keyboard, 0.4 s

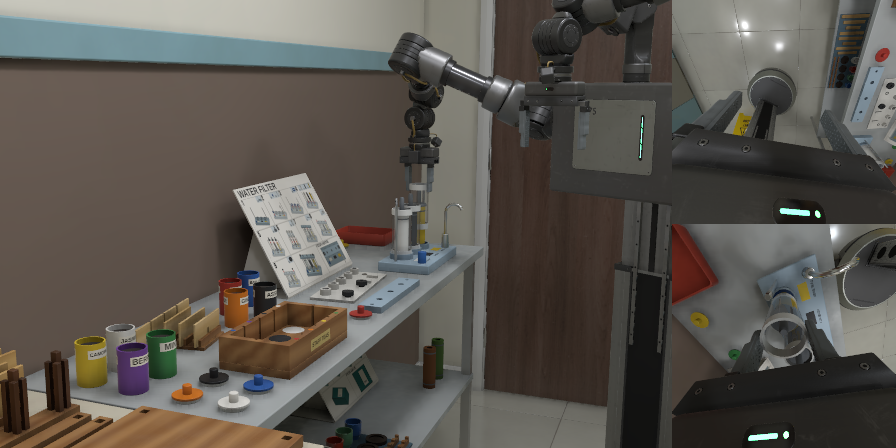R 251 314 2461, 0 100 0, 85 0 -52, 57. L 438 121 1660, 0 100 0, -79 0 62, 110. Base. Camera 528, 0 17 99, 100 0 0

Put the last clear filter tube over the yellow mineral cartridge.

R> f35 x10
